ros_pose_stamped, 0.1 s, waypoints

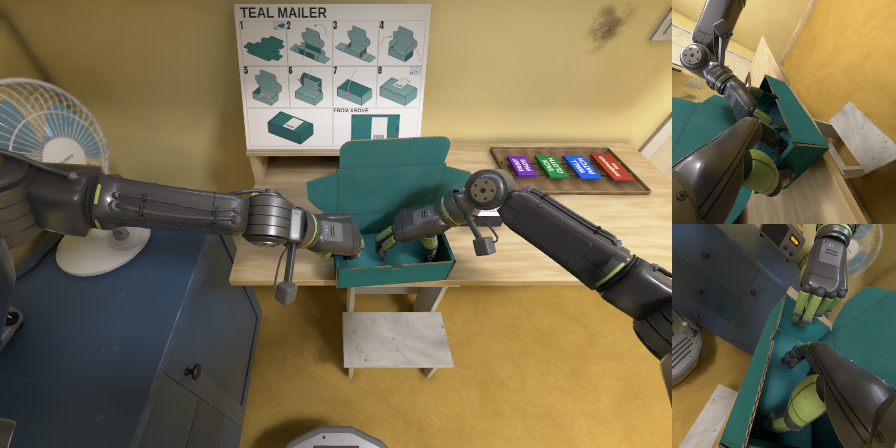R 476 -147 877, 4 1 -100, 10 99 1, 80, tips 15 0 124, 23 94 125, 7 94 125, -10 40 66, -21 39 59. L 459 -6 908, 41 1 -91, -8 100 -2, 12, tips 13 -32 123, 23 -59 125, 7 -59 123, -10 -43 57, -22 -41 51. Base. Head 0 49. Camera 96 0 1409, 66 0 -75, 0 -100 0
right_pose: {position: {x: 0.4755, y: -0.1472, z: 0.8768}, orientation: {x: 0.050, y: 0.999, z: 0.006, w: 0.019}}
right_gripper: {position: 0.0796}
right_thumb: {thumb_x: 0.0147, thumb_y: -0.0003, thumb_z: 0.1244}
right_index: {index_x: 0.0233, index_y: 0.0944, index_z: 0.1254}
right_middle: {middle_x: 0.0067, middle_y: 0.0944, middle_z: 0.1252}
right_ring: {ring_x: -0.0096, ring_y: 0.0403, ring_z: 0.0659}
right_little: {little_x: -0.0211, little_y: 0.0388, little_z: 0.0593}
left_pose: {position: {x: 0.4590, y: -0.0056, z: 0.9081}, orientation: {x: -0.042, y: 0.977, z: -0.002, w: 0.209}}
left_gripper: {position: 0.0125}
left_thumb: {thumb_x: 0.0134, thumb_y: -0.0316, thumb_z: 0.1233}
left_index: {index_x: 0.0225, index_y: -0.0594, index_z: 0.1246}
left_middle: {middle_x: 0.0068, middle_y: -0.0587, middle_z: 0.1233}
left_ring: {ring_x: -0.0099, ring_y: -0.0427, ring_z: 0.0565}
left_little: {little_x: -0.0217, little_y: -0.0413, little_z: 0.0511}
base: {forward: 0.0000, left: 0.0000, turn_left: 0.000}
head: {pan: 0.002, tilt: 0.850}

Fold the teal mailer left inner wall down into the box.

right_pose: {position: {x: 0.4736, y: -0.1441, z: 0.8632}, orientation: {x: 0.048, y: 0.998, z: 0.024, w: 0.016}}
right_gripper: {position: 0.0647}
right_thumb: {thumb_x: 0.0164, thumb_y: 0.0176, thumb_z: 0.1253}
right_index: {index_x: 0.0238, index_y: 0.0943, index_z: 0.1255}
right_middle: {middle_x: 0.0067, middle_y: 0.0938, middle_z: 0.1255}
right_ring: {ring_x: -0.0104, ring_y: 0.0404, ring_z: 0.0665}
right_little: {little_x: -0.0205, little_y: 0.0388, little_z: 0.0584}
left_pose: {position: {x: 0.4582, y: -0.0035, z: 0.9062}, orientation: {x: -0.041, y: 0.982, z: 0.005, w: 0.183}}
left_gripper: {position: 0.0012}
left_thumb: {thumb_x: 0.0184, thumb_y: -0.0597, thumb_z: 0.1123}
left_index: {index_x: 0.0210, index_y: -0.0467, index_z: 0.1195}
left_middle: {middle_x: 0.0060, middle_y: -0.0494, middle_z: 0.1187}
left_ring: {ring_x: -0.0100, ring_y: -0.0428, ring_z: 0.0564}
left_little: {little_x: -0.0209, little_y: -0.0413, little_z: 0.0517}
base: {forward: -0.0001, left: -0.0001, turn_left: -0.001}
head: {pan: 0.011, tilt: 0.847}
